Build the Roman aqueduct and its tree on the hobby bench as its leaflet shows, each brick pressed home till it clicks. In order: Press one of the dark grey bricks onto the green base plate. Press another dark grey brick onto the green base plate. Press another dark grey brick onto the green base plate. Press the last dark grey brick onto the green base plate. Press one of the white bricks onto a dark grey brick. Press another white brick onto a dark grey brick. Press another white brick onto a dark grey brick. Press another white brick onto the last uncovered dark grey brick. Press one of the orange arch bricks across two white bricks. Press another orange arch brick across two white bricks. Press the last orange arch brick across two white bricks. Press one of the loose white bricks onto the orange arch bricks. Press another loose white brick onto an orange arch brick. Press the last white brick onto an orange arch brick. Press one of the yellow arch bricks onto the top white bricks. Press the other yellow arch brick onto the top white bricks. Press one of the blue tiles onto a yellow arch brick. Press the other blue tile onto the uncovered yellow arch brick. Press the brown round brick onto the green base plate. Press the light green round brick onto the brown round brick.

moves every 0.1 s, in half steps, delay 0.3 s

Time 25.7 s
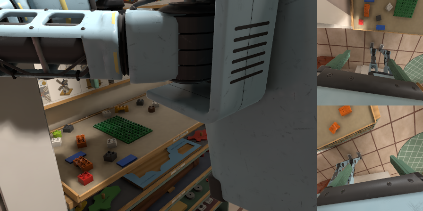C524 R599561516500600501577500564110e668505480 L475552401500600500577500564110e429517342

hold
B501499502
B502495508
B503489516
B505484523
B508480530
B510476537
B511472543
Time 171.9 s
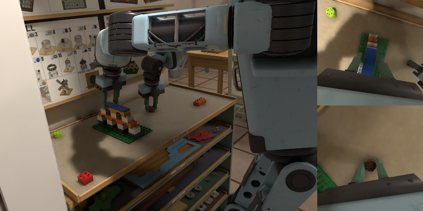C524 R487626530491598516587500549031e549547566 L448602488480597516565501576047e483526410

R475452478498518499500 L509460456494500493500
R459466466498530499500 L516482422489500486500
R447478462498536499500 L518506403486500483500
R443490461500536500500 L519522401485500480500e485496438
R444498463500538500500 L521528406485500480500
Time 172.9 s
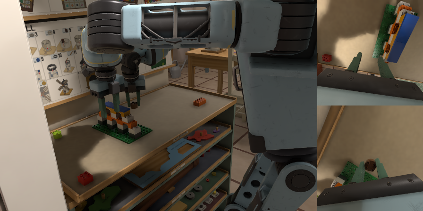C524 R467615516499599517600500506031e532546551 L455600457499600501565500576047e477520388

R460524473502518501500
R478526486501506503500
R491518496
R498508499500500500500
hold
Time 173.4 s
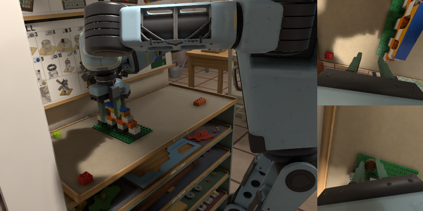C524 R454619506503598517598500480031e520548531 L456602453500600500565500576047e477520384

hold
R504498502499510502500
R509496504498520504500
R511496505497528505500
R509496504497534505500
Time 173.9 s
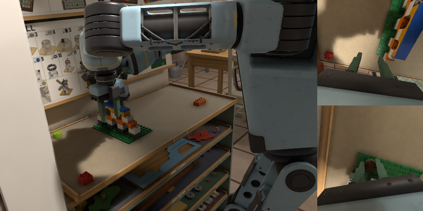C524 R453620506503598517598501479031e520549529 L456601454500600500565500576047e477520384

R509496504497536505500
R508496502497536505500
R507496503497536505500
R507498503497536505500
R506500501496536505500
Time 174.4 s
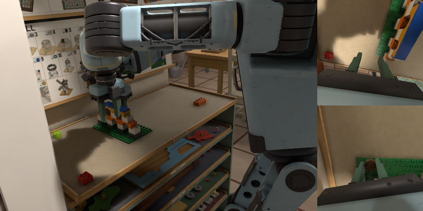C524 R456619507502599514587505451031e522550533 L456602454500600500565500576047e477520384

R505498503496536505500
R504498502496536505500
R504498502497536505500
R504498502498536504500
R502500501497536503500
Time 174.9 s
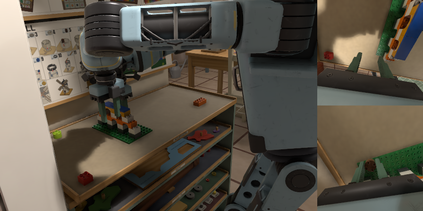C524 R458618508502600510565506424031e524551537 L456602454500600500565500576047e477520384

R503502499497536503500
R502500501497536503500
R500498500497536503500
R500500500497538503500
R500500500497536503500
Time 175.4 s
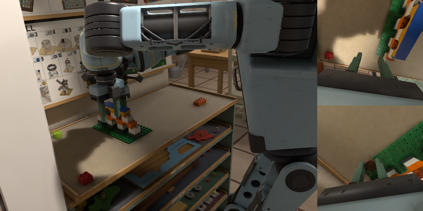C524 R458618508501600506534506406031e526553539 L456602454500600500565500576047e477520384

R500500500497536503500
R500500500497536503500
R500500500495536502500
R498500499496536500500
R498502499496538500500
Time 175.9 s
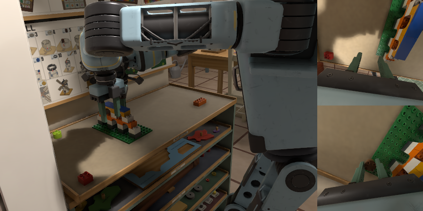C524 R458618508500600502499502400031e528555540 L456602454500600500565500576047e477520384

R499502497497536501500
R498502499497536501500
R496502498496536500500
R496502498496536500500
R496502498496536500500
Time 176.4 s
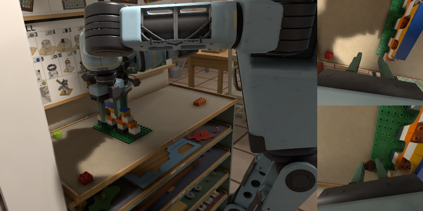C524 R458618508499600499465498407031e529556540 L456602454500600500565500576047e477520384

R496502498496536500500
R498502499495538497500
R496502498495538497500
R495502497496536498500
R496502498496536498500
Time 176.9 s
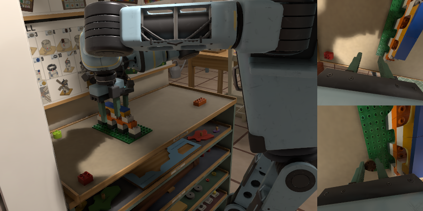C524 R457619507498600494434494425031e529558539 L456602454500600500565500576047e477520384

R496502498495536497500
R495502497495536497500
R495502496496536498500
R495502497496536498500
R495502497495536496500
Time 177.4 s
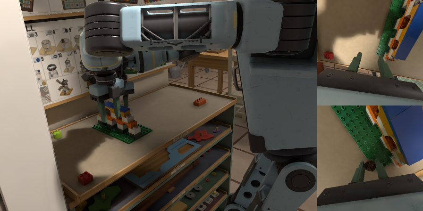C524 R456619507498599490412493453031e530560539 L456602454500600500565500576047e477520384

R496502498495536496500
R496502498495536496500
R494502499495536496500
R495502497495536496500
R495502497495534496500
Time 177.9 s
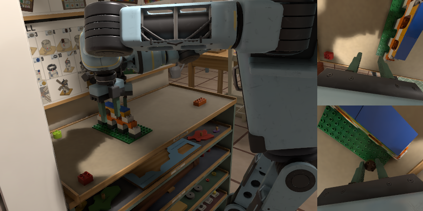C524 R455620506497599487401495486031e530561537 L456602454500600500565500576047e477520384

R496502498495528497500
R498502499496520498500
hold
hold
R501500498500500500500
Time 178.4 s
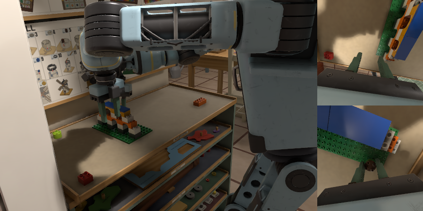C524 R453620506496599483402499517031e530562536 L456602454500600500565500576047e477520384

hold
R500500500
hold
R499502493509498500500
R500506487515496500500
R501508489511498501500
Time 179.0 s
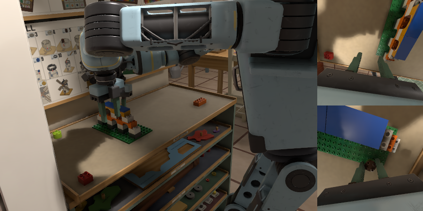C524 R453621506496599483402499520031e530563536 L456602454500600500565500576047e477520384

R502508496
R500510500
R500510500
R497506503
R493502506
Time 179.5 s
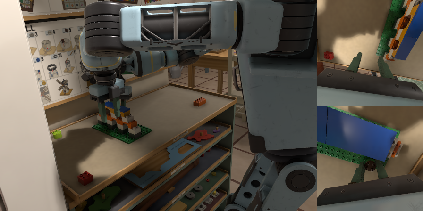C524 R453622504496599490402498518031e529563534 L456602454500600500565500576047e477520384

R498502508
R504502511
R505502509492500498500
R504506506486500498500
R503516503489500499500
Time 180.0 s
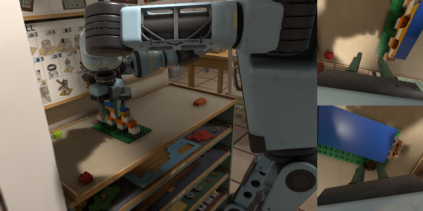C524 R453623505496599490402498518031e528563533 L456602454500600500565500576047e477520384

R502526501
R502526501
hold
hold
hold
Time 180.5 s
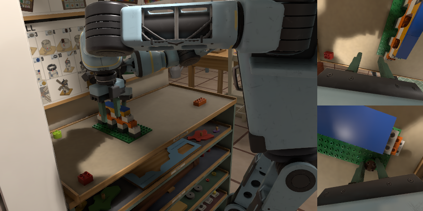C524 R453624506496598482402499518031e530563534 L456601453500600500565500576047e477520384

R502512501
R502502501500500500516
R502500501 L497498501
hold
hold
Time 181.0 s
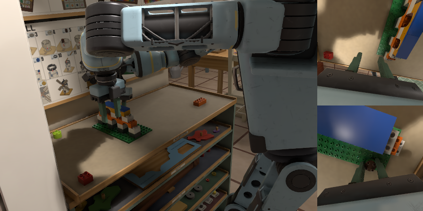C524 R453624506496598483402499518031e530563534 L456602453500600500565500576047e477521384

R501494498 L500498496
R500470500 L500492476502498505500
R499442502504500500500 L499482453508494512500e500470438
R501420503517500497500 L498474437512492521500e504462416
R502416505528500493500 L496472432516490527500e509464403
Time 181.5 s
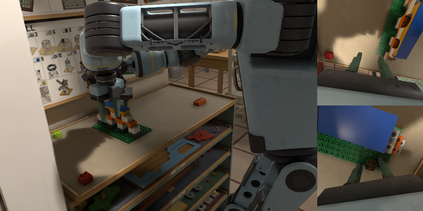C524 R454624506496598482402499518047e530564535 L456601453500600500565500576047e476520384

R502432505523500493500 L497474430518488528500
R501452503513500495500 L496470432521488527500
R501476503 L498468433521488527500
L498468433521488527500
L498468433521490527500
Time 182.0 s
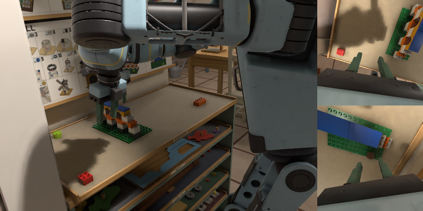C524 R454604507499600498402499518047e526555537 L455594437478597511558504581047e478511361

L497470435520490524500e550508406
L499476445513494515500
L501484461504498506500
L500492480
hold
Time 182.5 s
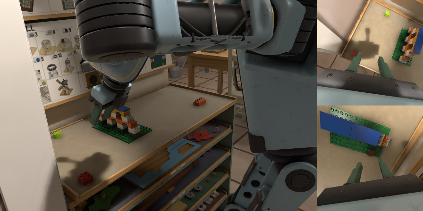C524 R454601507500600500402500518047e525553536 L455585418453584526548500588047e490512333

L500500500500500500500
hold
B500500499
B500499491
B499496476
